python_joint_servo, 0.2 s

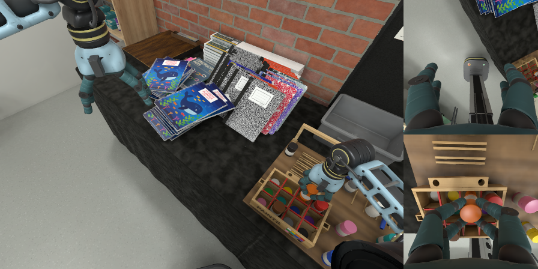R joints -31 43 21 117 -133 92 -32, 302 -431 105, 0 0 -100, -81 -59 0, 15, tips 19 -15 130, 19 16 130, -19 12 130, -19 -12 130. L joints 110 26 -94 82 -73 97 -34, 504 96 426, 0 0 -100, 0 -100 0, 112, tips 19 66 131, 19 -66 131, -19 -66 131, -19 66 131. Torso joints 764. Base. Camera 128 -18 719, 62 -13 -78, -21 -98 0
right.servo_j([-0.544, 0.759, 0.365, 2.039, -2.322, 1.600, -0.550])
right.gripper.move(0.015)
right.move_thumb(0.019, -0.015, 0.130)
right.move_index(0.019, 0.016, 0.130)
right.move_middle(-0.019, 0.012, 0.130)
right.move_ring(-0.019, -0.012, 0.130)
left.servo_j([1.927, 0.461, -1.643, 1.438, -1.266, 1.699, -0.585])
left.gripper.move(0.112)
left.move_thumb(0.019, 0.066, 0.131)
left.move_index(0.019, -0.066, 0.131)
left.move_middle(-0.019, -0.066, 0.131)
left.move_ring(-0.019, 0.066, 0.131)
torso.move(0.764)
base.move(0.000, 0.000, 0.000)

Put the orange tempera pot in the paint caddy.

right.servo_j([-0.539, 0.741, 0.300, 1.983, -2.374, 1.515, -0.558])
right.gripper.move(0.001)
right.move_thumb(0.018, -0.002, 0.124)
right.move_index(0.020, -0.007, 0.119)
right.move_middle(-0.019, -0.007, 0.120)
right.move_ring(-0.019, 0.007, 0.120)
base.move(0.000, 0.000, 0.001)
